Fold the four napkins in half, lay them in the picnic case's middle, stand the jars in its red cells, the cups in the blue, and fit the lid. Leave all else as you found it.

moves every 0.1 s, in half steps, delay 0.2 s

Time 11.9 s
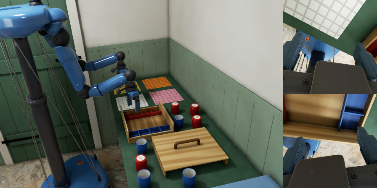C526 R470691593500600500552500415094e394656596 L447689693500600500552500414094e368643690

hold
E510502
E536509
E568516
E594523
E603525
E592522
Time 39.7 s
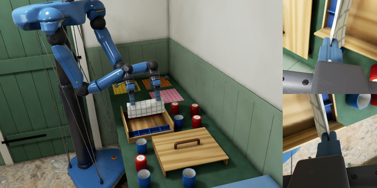C526 R469683589508591459518458411002e389655606 L511683597509591459482542589002e446647673

hold
hold
hold
hold
hold
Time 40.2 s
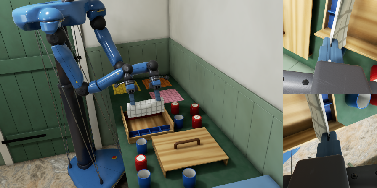C526 R469683589508591459518458411002e389655606 L511683598509591458482542589002e446647673

hold
R500504500 L500504500
R500512500 L500512500
R500518500 L500518500
R500524500 L500524500
R500530500 L501530502
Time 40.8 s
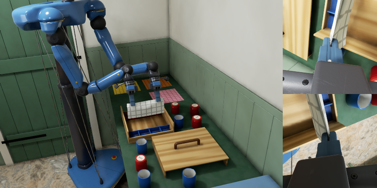C526 R469685589508591459518458411002e388655606 L511685598509591458482542589002e446647673

R502534499 L503534501
R503538501 L502538499
R501540502 L502540499
R500542500 L500540500
R500540500500498500500 L501540502
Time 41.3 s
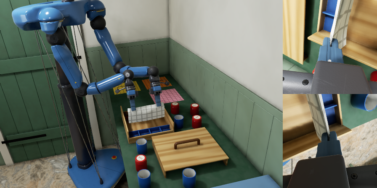C526 R470695589508591459518458411002e387656606 L512695598508591459482542589002e446647673

R500538500 L501538502
R500536500 L500536500
R500534500 L500534500
R501534502 L500532500
R500532504 L500532504
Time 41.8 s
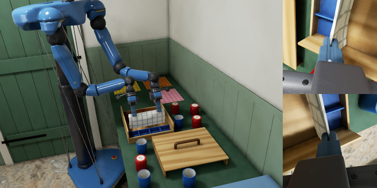C526 R470706589508591459518458411002e386656606 L512706598508591459482542589002e446647673

R498528510 L498530510
R495526522 L495526522
R492524535 L492524535
R492520539 L490522540
R491518537 L491518537
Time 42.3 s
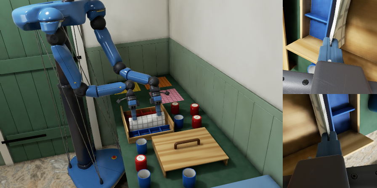C526 R469714594508591459518458411002e385656607 L511714602508591459482542589002e444649676

R490518536 L492518535
R492520535 L494520534
R493522532 L494524534
R495526531500500500500 L492524530
R494528529 L494526529
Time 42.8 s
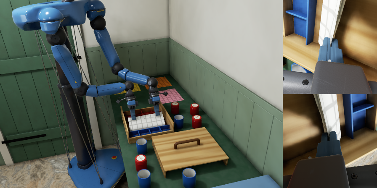C526 R467720604508591459518458411002e385656609 L509720612509591458482542589002e440652682

R494526529 L494528529
R494524525 L494528525
R496524520 L496524520
R497520517 L497518517
R498516514 L498516514
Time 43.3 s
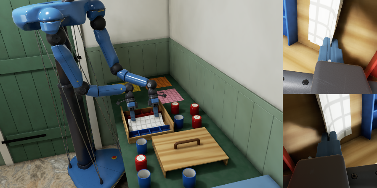C526 R466727611508591458518458411002e387656611 L507727619509591458482542589002e437653685

R498512510 L496512511
R496508506 L496508506
R497504504 L499504503
hold
hold
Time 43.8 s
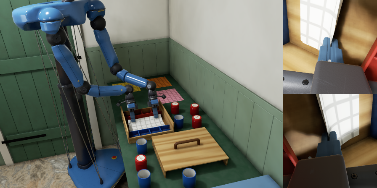C526 R465730613508591459518458411002e388655612 L507730622509591458482542589002e437654686

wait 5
R499498503500500500540 L498496501500500500540
R498496505500500500540 L497496504500500500540
R499494507499500498540 L497494508500500500540
R497492508500500500540 L498494510500500500540
R497492508500500500540 L497492508500500500540
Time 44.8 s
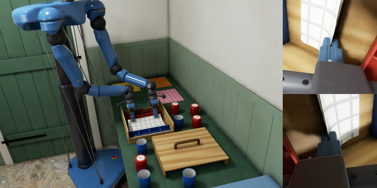C526 R465730614508591459518458411002e388655612 L507730622509591458482542589002e436654687

R498490510500500500540 L497490508500500500540
R497488508 L497488508500500500527
R499484507 L499484507
R499476507 L498476505
R499466507 L498466505
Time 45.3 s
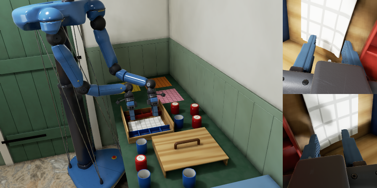C526 R464727616509591459518458411049e387655612 L506727625509591458482542589056e434655688

R497454504 L500454504
R500440500 L499440503501500502503
R504422494 L504424494503500501500
R508414485503502501507 L508414485504500500504
R512422479505502502500 L513420476504502500500
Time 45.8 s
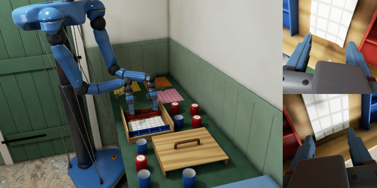C526 R465712617509591459518458411061e385656612 L506712625508591459481542589063e432655690

R516436473505500502510 L516436473505502502503
R515454475504500500500 L515454475505500502500
R511468481503500501500 L510468480
R506484490 L506482490
R501494497
